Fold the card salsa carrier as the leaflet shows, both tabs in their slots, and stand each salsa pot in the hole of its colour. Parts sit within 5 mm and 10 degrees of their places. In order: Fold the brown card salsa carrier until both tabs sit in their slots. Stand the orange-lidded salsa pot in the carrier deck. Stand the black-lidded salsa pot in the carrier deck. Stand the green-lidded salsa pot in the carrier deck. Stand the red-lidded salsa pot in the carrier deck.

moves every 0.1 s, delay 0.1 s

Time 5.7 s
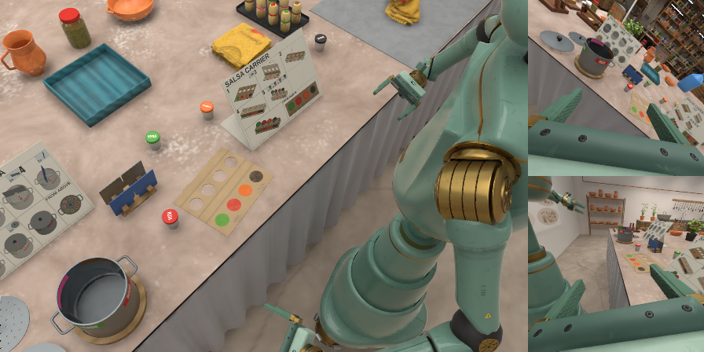C558 R608783498425517437435471570110e668710505 L498763309422536551539463584110e608724300

hold
R495496499501501500500 L497498505499502500500
R488490497503502501500 L492495513498505501500
R478481494506503501500 L486491522496509501500
R468473492509505501500 L481488529494512501500
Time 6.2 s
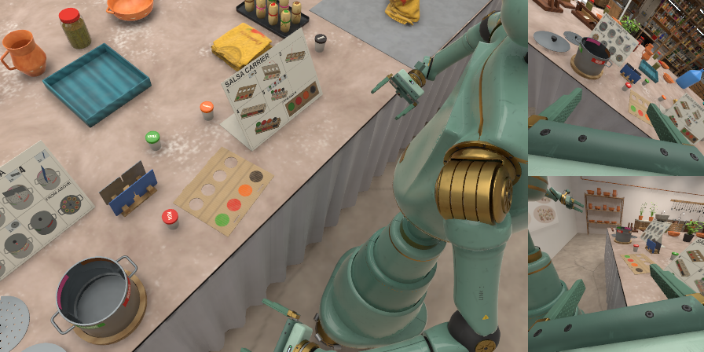C558 R605781497423518439436469570110e670708506 L496762313425536555543465583110e607724300

R462468491511506501500 L477486535493514502500
R460466490511507502500e507472514 L476485538493516502500
R459465490511507502500e501474514 L476484540493516502500
R460465490511507502500e497477513 L475484540493516502500
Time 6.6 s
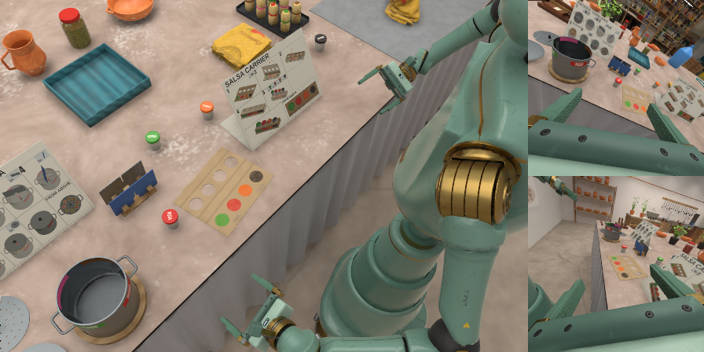C558 R588767493418526450444456570110e675696512 L487756329437541566561475575110e595722294

R460465490511507502500e495483510 L475484539493517502500
R459466490511507501500e494488508 L476484538492517501500
R459466491511507501500e492495505 L476484539492516501500
R458466492510507501500e492505501 L476484539493516502500
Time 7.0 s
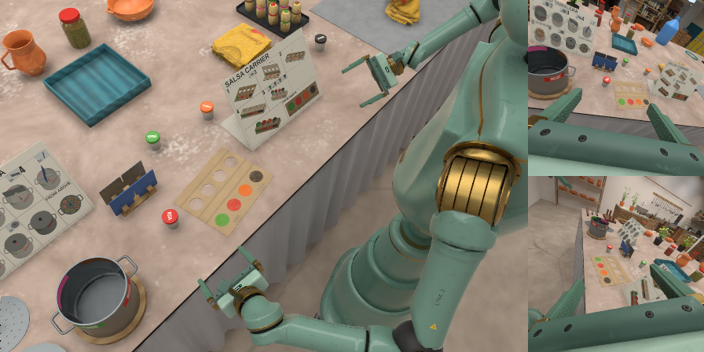C558 R570752489412531463452444567110e673689516 L476749347453547575579484559110e576718292

R457467494508506500500 L476483539493516502500
R457469495506506499500 L476484538493516502500
R456469498504507498500e483535486 L476484537492516502500
R456471500503507497500e474535486 L476484537492516502500
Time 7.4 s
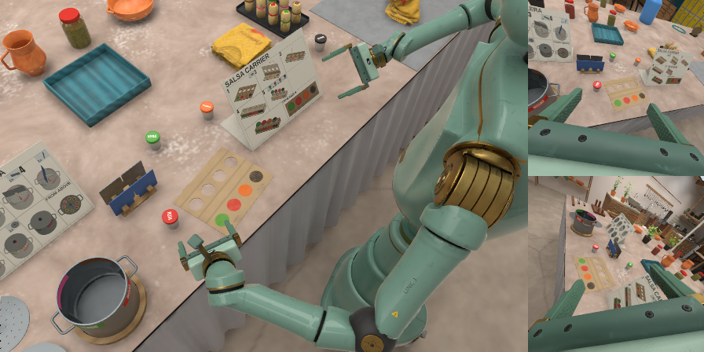C558 R551739486410536475457437565110e669695515 L466743364470554578591493540110e554712296

R454471501502506497500e464533485 L476484536493516502500
R453473502500506496500e456529486 L478486533494514502500
R453474504498507495500e450520488 L483488528495512501500
R454474506497507493500e445514488 L487490521495509501500
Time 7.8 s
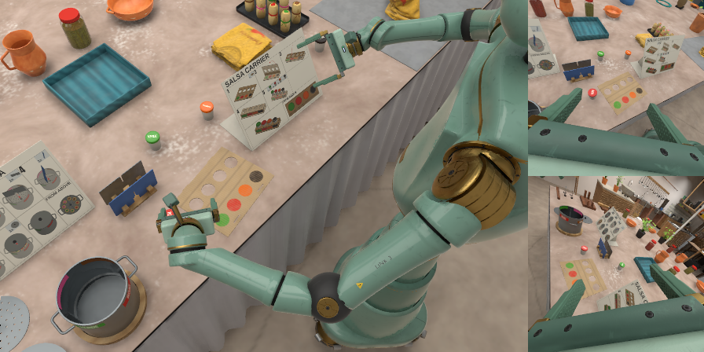C558 R531727487410541483459439568110e654709509 L456737379486562578598498519110e534704310

R462479508494506491500e450502493 L492492513497505501500
R473486511490504488500e461489502 L498497505499502501500
R487493514487502487500
R500499515486500488500
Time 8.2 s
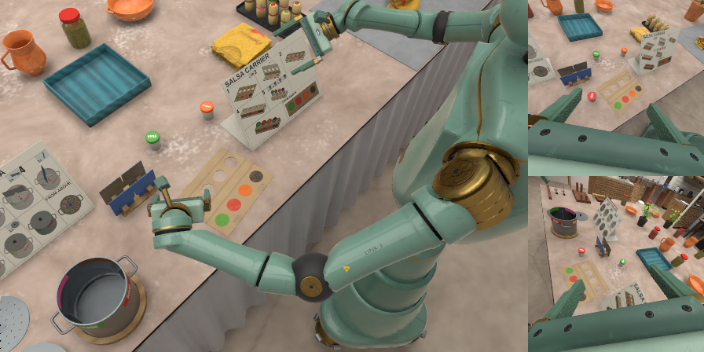C558 R516719491416552484456454577110e633709507 L453735383491564576599500512110e527699318

R508504516486500488500
R512506516486499488500 L500499500
R513507515486498489500e502486510
R513507514487498490500e501487509
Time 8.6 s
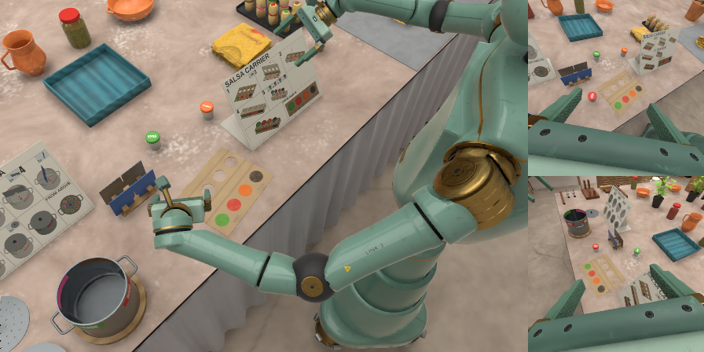C558 R519721498427561471450480584110e630703511 L453734383491564576599500512110e527699318

R511506511489499491500
R508504508492499493500
R505502505495499496500
hold
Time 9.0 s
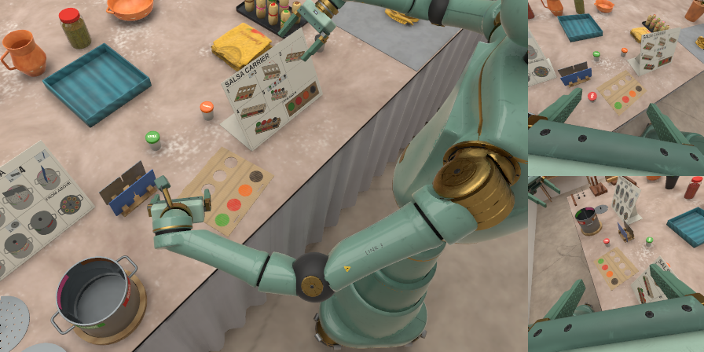C558 R523723502435564460447499585110e631699514 L453734383491564576599500512110e527699318

R501500500
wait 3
B500500499
B502503493
B504507482
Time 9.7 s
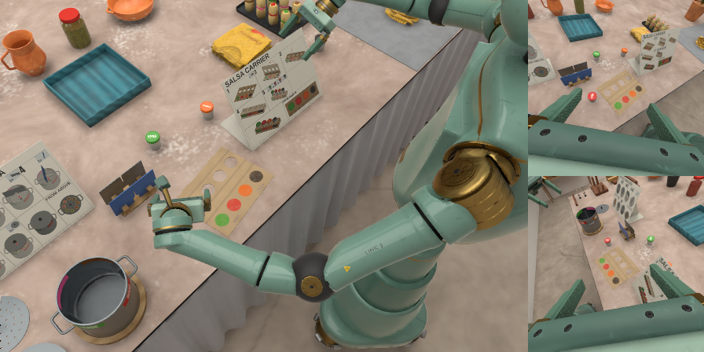C558 R524723503435564459447500585110e631699514 L453734384491564576599500512110e527699318

B507512469
B510516458
B512520448
B514523439
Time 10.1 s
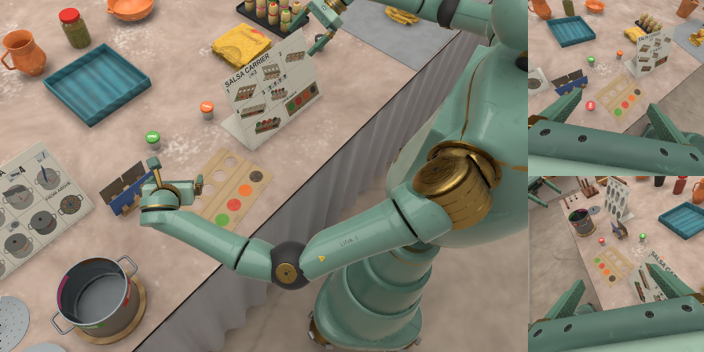C558 R530723509431564466456500590110e636699510 L447734398499564577600500501110e516699324

B516525432
B517527427
B518528424
B519529423
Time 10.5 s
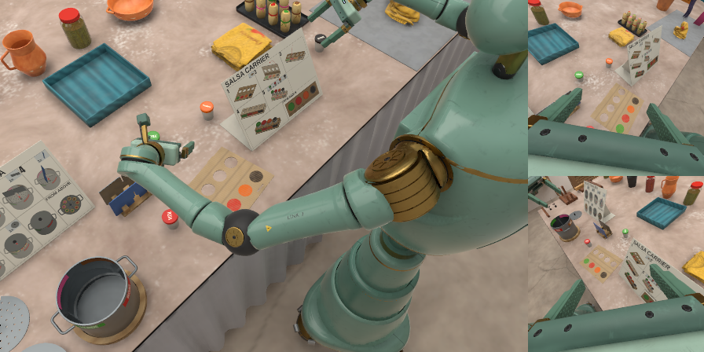C558 R545723520426564481476500597110e648699499 L441734429515564575598500480110e494699341

B518529424
B517527428
B516525434
B514523440
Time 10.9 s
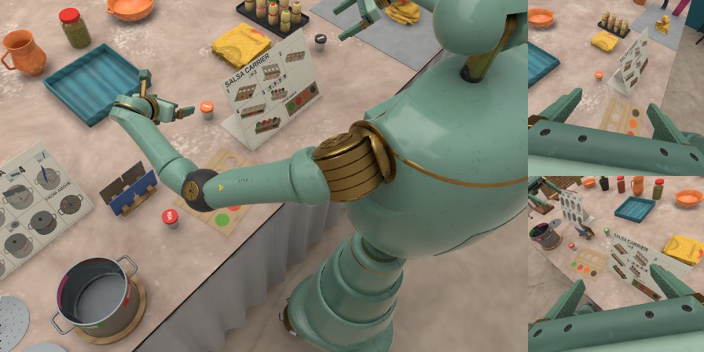C558 R562723528423564498498500600110e659699485 L440735462531564570591500459110e472699365

B512519450
B510515460
B506510472
B503506484
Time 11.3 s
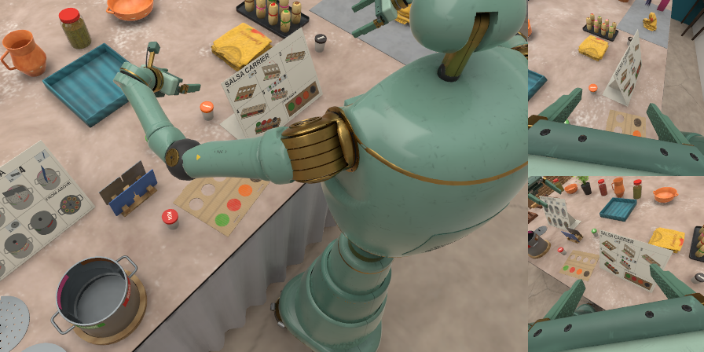C558 R574724531424564509512500599110e664699474 L444735483541564565585500447110e461699385

hold
hold
hold
hold
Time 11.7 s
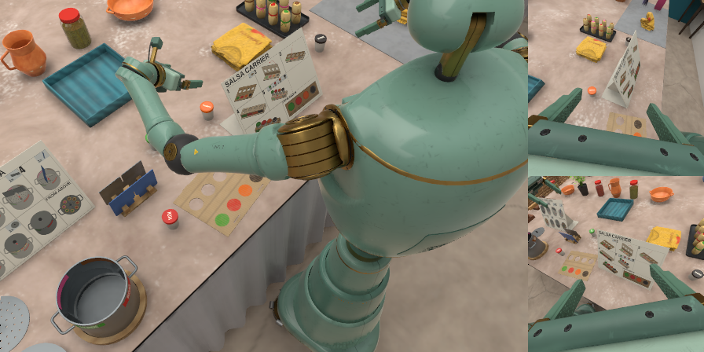C558 R576723531424564511514500599110e665699471 L445734485542564564584500445110e460699388

hold
R500501500 L500501500
R500504499e501503501 L500504499e498502499
R501507499e502506501 L501507499e497505498
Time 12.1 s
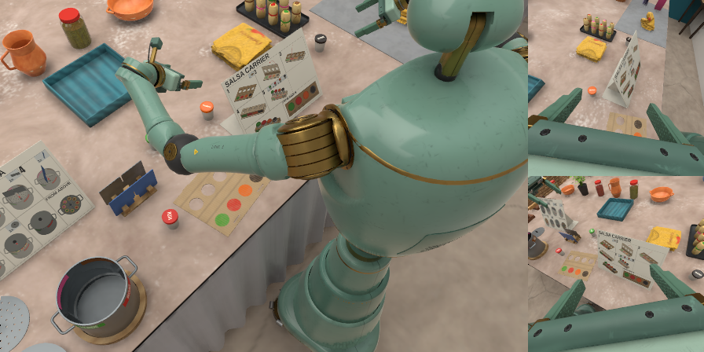C558 R575724531424564511513500599110e665699471 L445735485542564564584500445110e460699388

R501510500e502509501 L501510499e497508498
R500514500e502512501 L500513500e497511499
R500518499e502515501 L500517500e497515499
R500519499e502518501 L500520500e498518499
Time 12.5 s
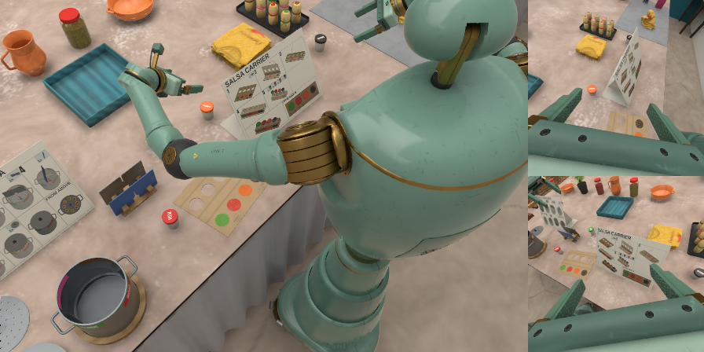C558 R575730531424564510513500599110e665702472 L445741485542564564584500445110e458703387

R500521500e501520501 L500522500e498519499
R500525500e501521500 L500525499e498520499
R500525500e501521500 L500525499e499520499
R500522500e501520501 L500521500e499519500
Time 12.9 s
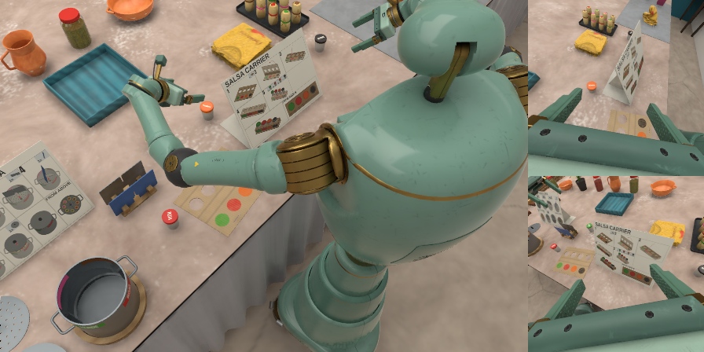C558 R575740531424564510513500599110e666711472 L445751485542564564584500445110e458711387

R501521499e501520501 L500520500e498519500
R501520499e501520501 L501520500e498520499
R500520500e501519501 L501520499e498520499
R500519500e501518502 L500519499e498519499
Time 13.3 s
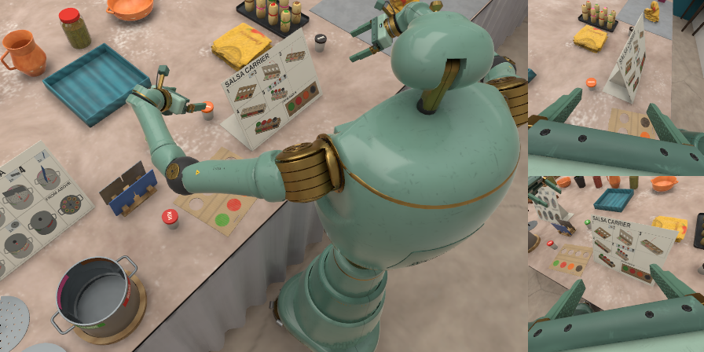C558 R576749531424564511513500599110e666720472 L445760486542564564584500445110e457719387

R500519499e501519501 L499520500e498519499
R500519499e501520501 L500519500e498519499
R501519500e501519502 L501519499e498519499
R501519500e501518502 L501519499e498519499
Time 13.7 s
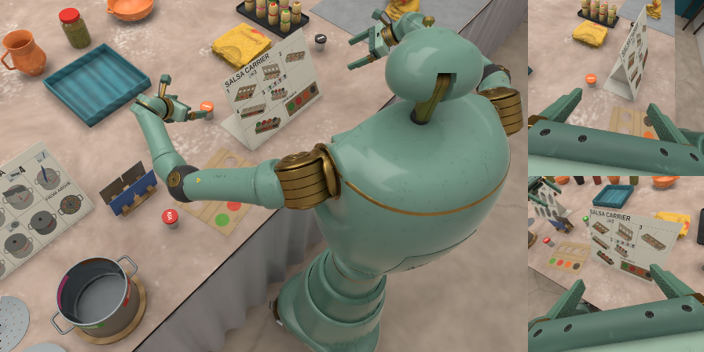C558 R575758531424564511513500599110e667728473 L445769485542564564584500445110e456728386

R500519499e501519502 L500519500e498519500
R500521499e501520502 L500520500e498520500
R500521500e501520502 L500521500e498520499
R500520500e501520502 L500520499e497520499
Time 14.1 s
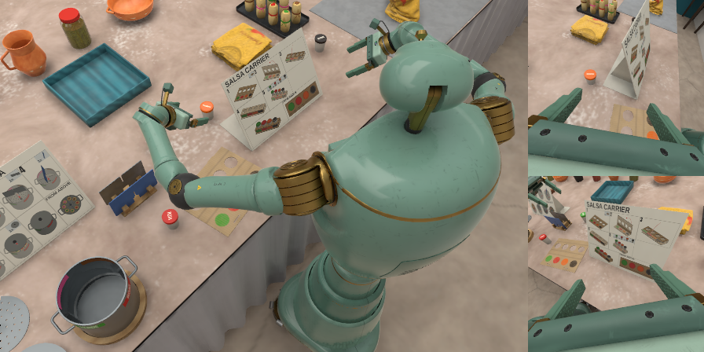C558 R576767531424564511513500599110e668736473 L445778485542564564584500445110e455736386

R500519500e501519502 L500519499e497520499
R501520500e502519502 L500520500e498520499
R501519500e502519502 L500519500e497519500
R500519499e501519502 L500519500e497519499
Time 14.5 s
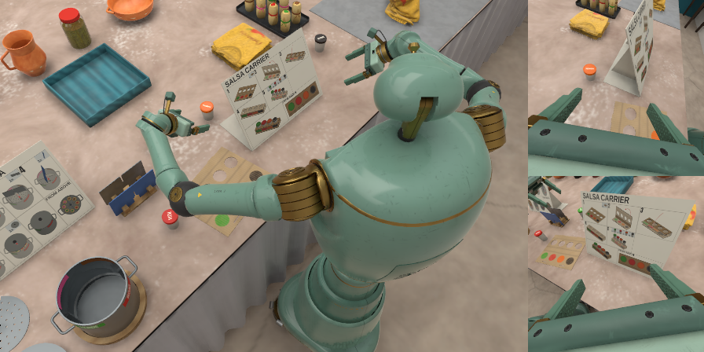C558 R576776531424564511513500599110e668745474 L445787485542564564584500445110e454745385

R500519499e501519502 L500519499e497519499
R500519499e501519503 L500519499e497519499
R500519500e501519503 L500519500e497520499
R500519500e501519503 L501519500e497520499
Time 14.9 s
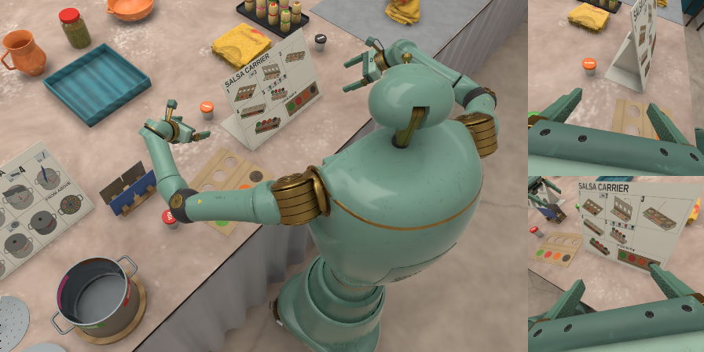C558 R576784531424564511514500599110e669753475 L445795485542564564584500445110e453753385

R500519500499500500500e502519503 L501519500e497520499
R500520500e502519503 L500520499e497520499
R500520499e502519503 L500520499e497519499
R500518499e503519502 L500518500e496518499
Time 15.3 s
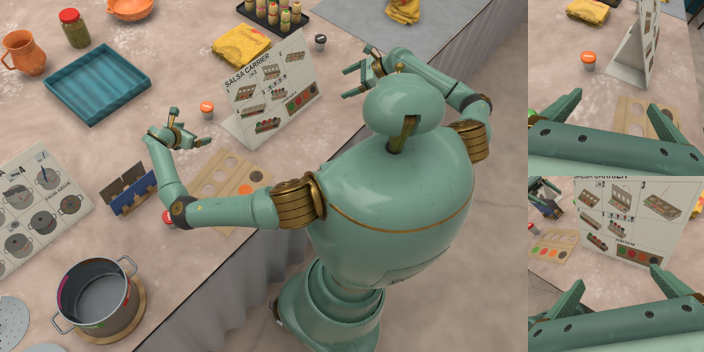C558 R575793531424564510514500599110e670762476 L445804485542564564584500445110e452762384

R500520499e503520502 L500520500e497520500
R501520500e503520503 L500519500e497520499
R501521500e503520503 L500520500e496519499
R500520499e503520503 L500520500e496519499
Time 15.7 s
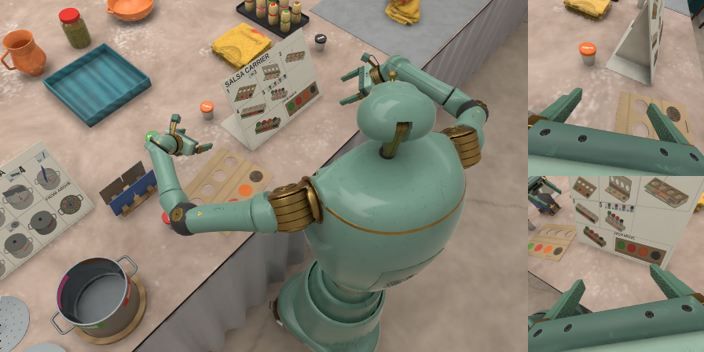C558 R576802531424564510514500599110e671770477 L445813486542564564584500445110e450770384

R500520499e502520503 L501520499e496520499
R500519500e502518503 L500519499e496519498
R500519500e503518504 L500519499e496519499
R500520500e503519504 L500520500e496520499
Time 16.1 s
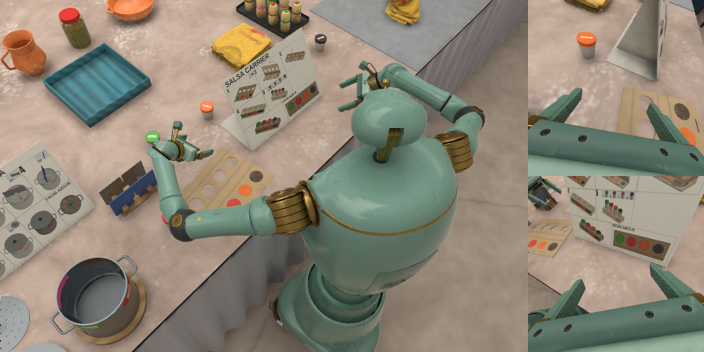C558 R576811531424564510514500599110e672778478 L445822485542564564584500445110e449779383

R500521499e503520503 L500521500e496520499
R501519499e503519503 L500519500e496519499
R501516499e503517504 L501516499e495517498
R500514500e503516505 L501513499e494515497
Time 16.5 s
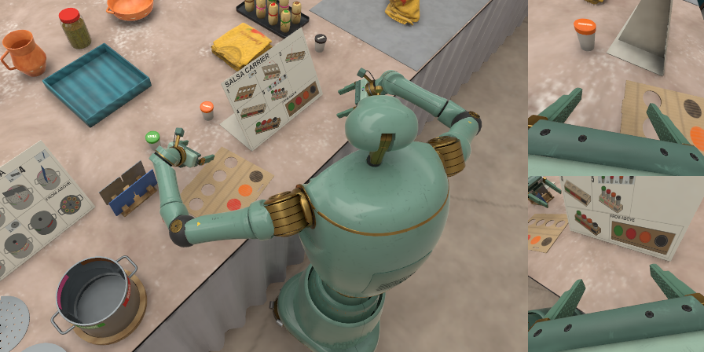C558 R576819531424564510514500599110e674787480 L445830486542564564584500445110e447787382

R500511499e503513504 L500511500e495512498
R500507500501500500500e502507502 L500507500e497508499
R500503499e501503501 Le499504499
hold
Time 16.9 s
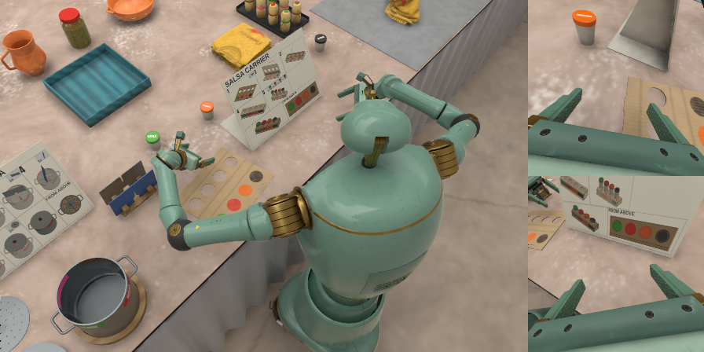C558 R575823531424564511514499599110e675792481 L445834485542564564584500445110e445792382

hold
R492501494500497501496 L501494497497500502460
R483501487499493501489 L502487495494500504460
R473501479499490501500 L503487495493500505460
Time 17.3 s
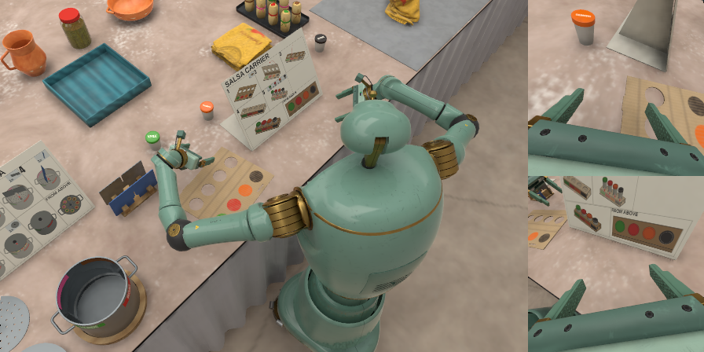C558 R573824529423564508510500599099e674793482 L445832485540567562584500445089e444792381

R465501474499487502491 L505495497492500505460
R460502470499485503500 L505505500494500503460
R459502469499484503491 L504512503498501501465
R458501467499484503500 L502510503
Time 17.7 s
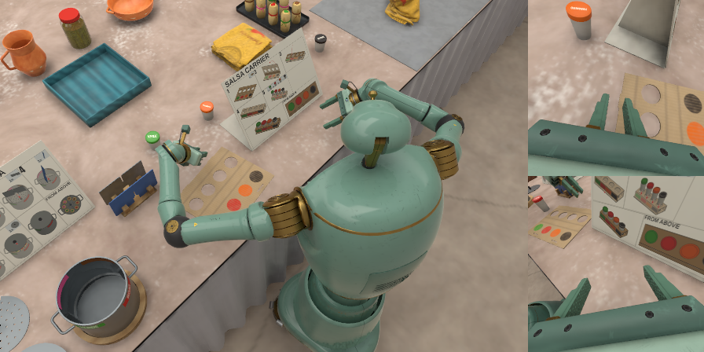C558 R558824518421561492490501600081e665797486 L447832484537574556584500445010e443788382

R458501468499484502492 L501504501500500500500
R459501468499484502500
R459501468499484503491
R459501468499484503500
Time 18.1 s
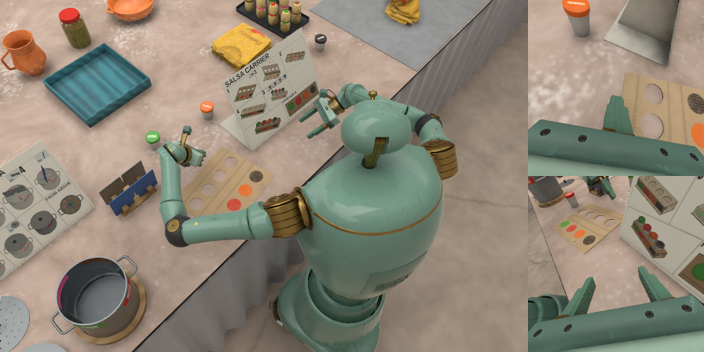C558 R539825504424558471466502594064e649802490 L447834485537575556583500445000e443789383

R459501468499484503492
R460501468500484503500
R460501469500484503491
R460502469499484502500
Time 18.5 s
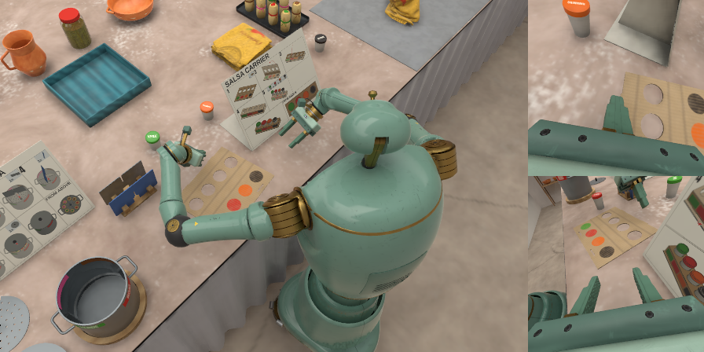C558 R521826490431555452444501583047e629804492 L447834485537575556583500445000e443789383

R461504470499485502495
R466509472499488502500
R472513475500491502500
R482516483
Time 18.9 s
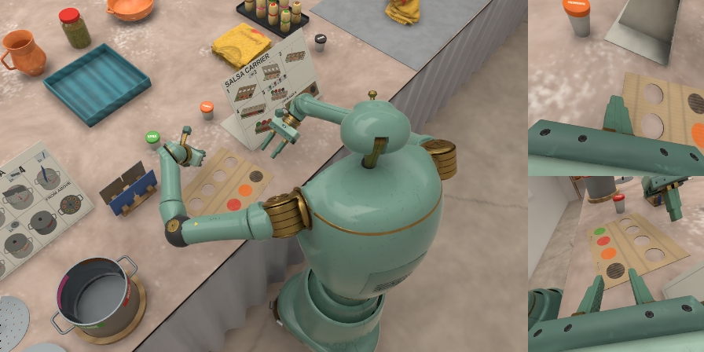C558 R505829478441552438428501569042e607804489 L447834485537575556583500445000e443789383

R490516490
R496510496500500500500
hold
hold
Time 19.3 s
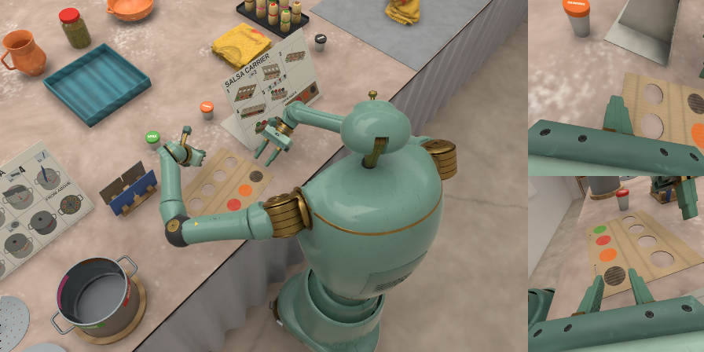C558 R500834474443551436426500567042e600805485 L447834485537574556583500445000e443789383

hold
hold
hold
R501499500
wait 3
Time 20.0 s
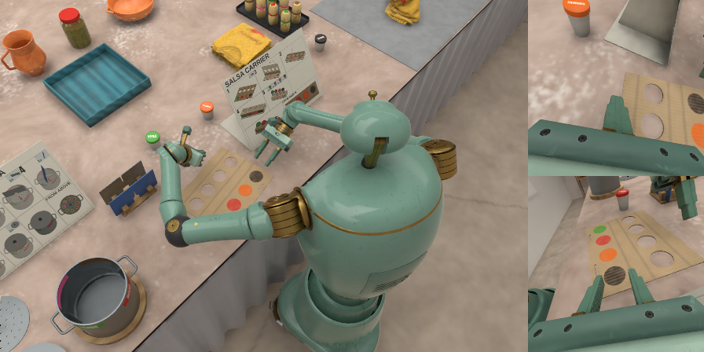C558 R501834474443552436426500567042e600805485 L447834485537574556583500445000e443789383

R498506496 L502505503
R496513492 L503510506
R495518491 L504514508
R495519492 L505516508
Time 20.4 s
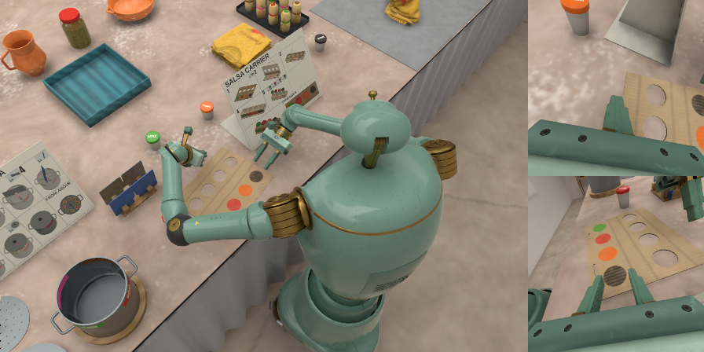C558 R499838472443551436426500567042e600806484 L448837486537574556583500445000e444791385

R497517494 L504516506
R499514497 L503514503
R500511499 L501511501
R500510499 L501508499
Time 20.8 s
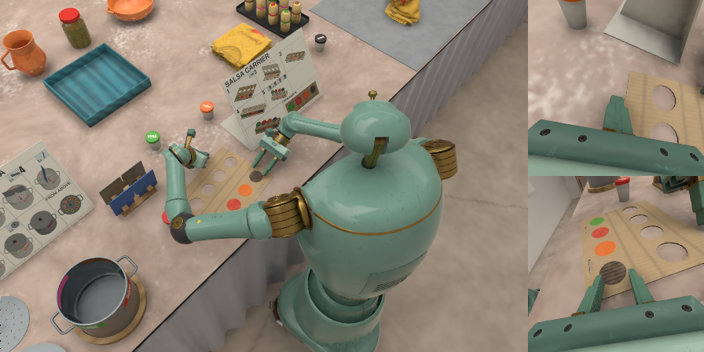C558 R498844470442551436426500567042e597809480 L450843489537574556583500445000e446794388

R501510500 L503505498
L505503496
L506503496
L506502496
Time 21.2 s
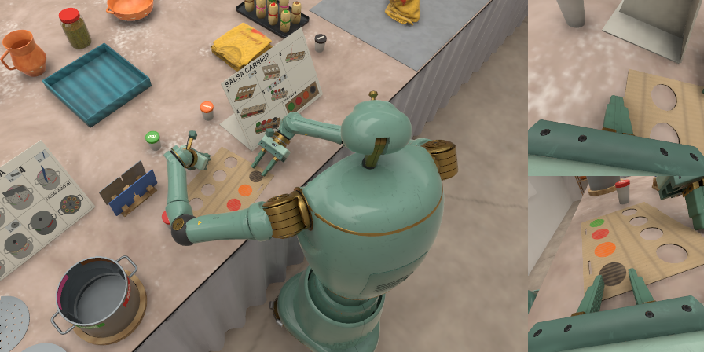C558 R498844470442549436426500567042e597809480 L450844488536574557584501445000e446795387

L506498497
L505493497
L505488498
L505487498
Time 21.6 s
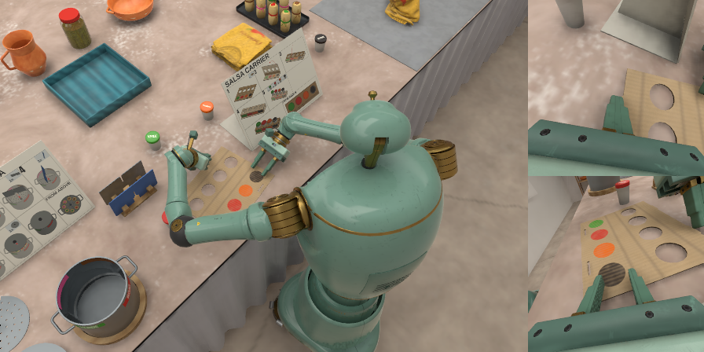C558 R498844470442549435426500567042e597809480 L451842487535575556584501446000e446794386

L506486498
L506486498
L507487499
L506489499
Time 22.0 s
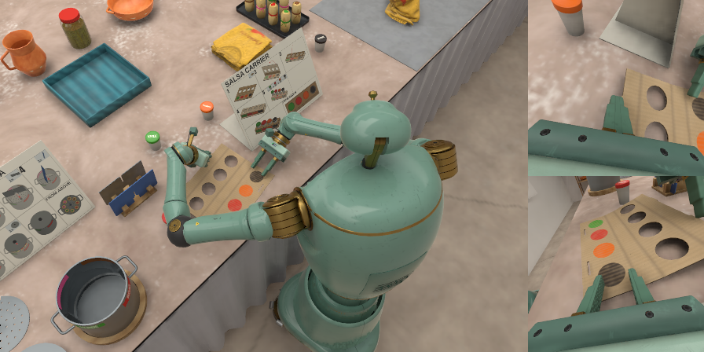C558 R498844470442549435426500567042e597809480 L452837487535575556584501446000e444792384

L506492499
hold
hold
hold
L506492498
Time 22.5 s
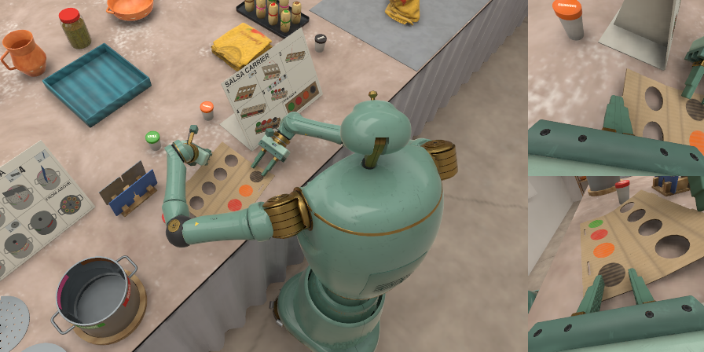C558 R498844470442549435426500567042e597809480 L452834486535575556584501445000e444790384

R502511501 L510483496
L513477494
L515475493
L518474491
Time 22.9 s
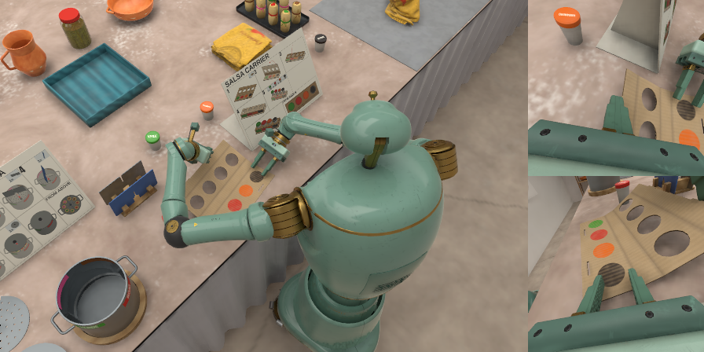C558 R498844470442549435426500567042e597809479 L455828485535575556584502446000e443787382

L522474488
R503511500 L525477486
L527480485
L530485483
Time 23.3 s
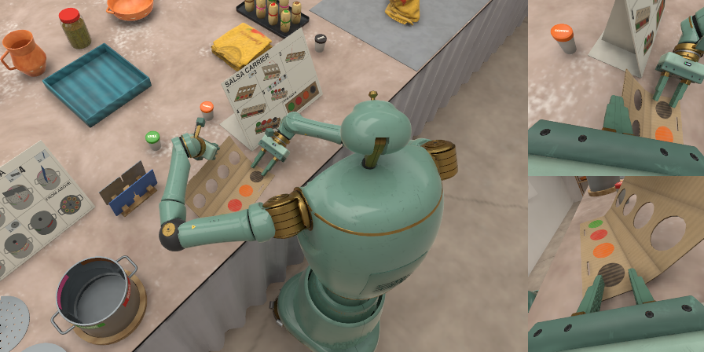C558 R498844470441549435426500567042e597809479 L462817480535575557584502446000e441782377

L532490481499502498511
L534495480
L532497481500501500540
L529503482501501502540
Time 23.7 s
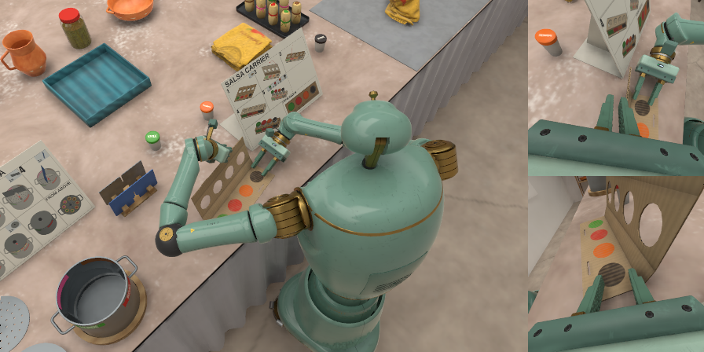C558 R498844470441549435426500567042e597809479 L474811473536574556584501445010e441777371

L525509484501501502540
L521514486501500502540
L518518488501500502530
L516521489500501502500
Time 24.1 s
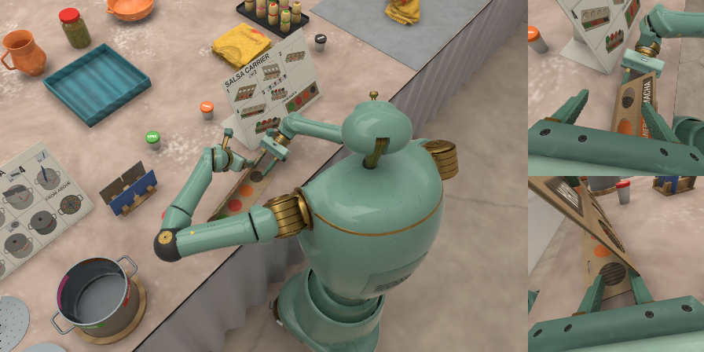C558 R498844470442549435426500567041e597810479 L485814466534574558584505445090e441773366

L515521489
L514523490
L513524490
L511524491
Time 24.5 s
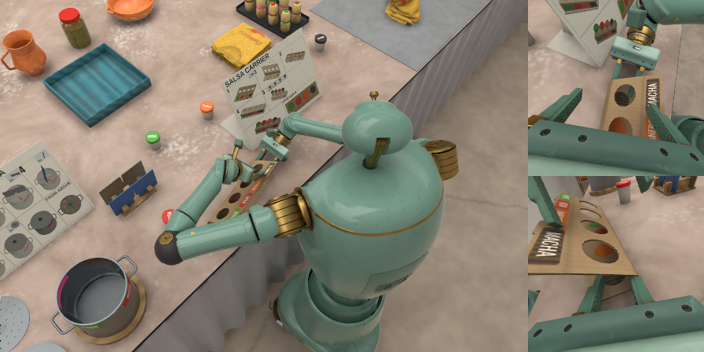C558 R498844470442549435426500567041e597810480 L491822462532574559584507446109e441775364

L509522492
L506514495
hold
hold
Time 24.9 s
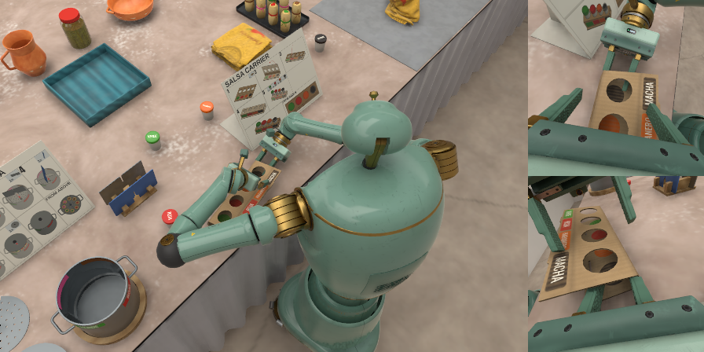C558 R498844470442549435426500567041e597810480 L495830459533574559583507445109e442778364

hold
L505504497500499500500
L509508495
L507512496499499500500
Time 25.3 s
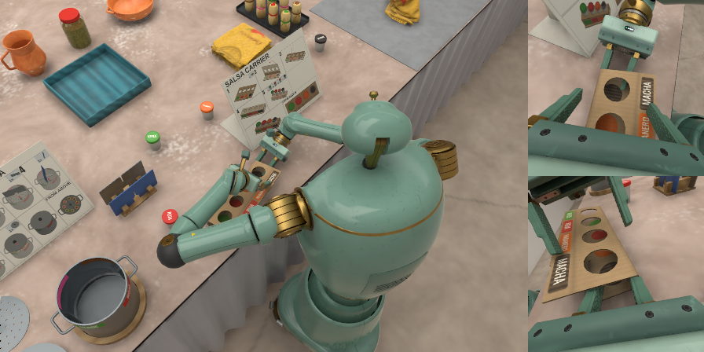C558 R498844470442549435426500567041e597809480 L496831458532574559584507446109e442778364

L502516498498500499500
L499518500498500497500
L498520500497500496500
L496519501497500497500
